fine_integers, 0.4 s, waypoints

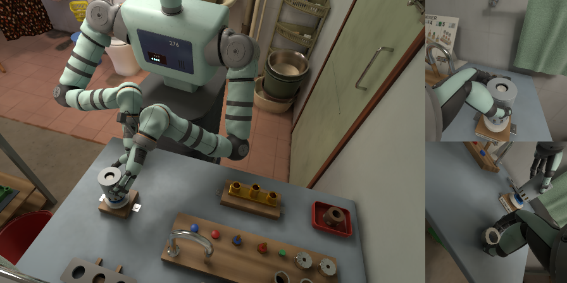R 371 -12 14, 0 0 -100, 95 31 0, 33, tips 12 15 104, 17 61 105, 3 60 105. L 536 37 124, 49 -60 -63, -78 -63 -1, 52, tips 12 -7 104, 18 -71 105, 3 -72 105. Base. Camera 788 353 689, -65 -15 -75, -32 94 9
37115,-1219,1442,18395,25437,49,3264,1211,1534,10430,1730,6107,10526,325,6009,10495,53551,3702,12359,22946,-10992,11048,5203,1242,-696,10447,1768,-7131,10523,329,-7187,10542,0,0,0

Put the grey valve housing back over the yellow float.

37124,-1241,1420,18394,25437,39,1770,1287,3030,10133,1689,5037,10308,353,5501,10363,53633,3768,10325,22937,-10982,11053,5121,1197,-618,10452,1778,-7269,10523,332,-7311,10541,4,0,2
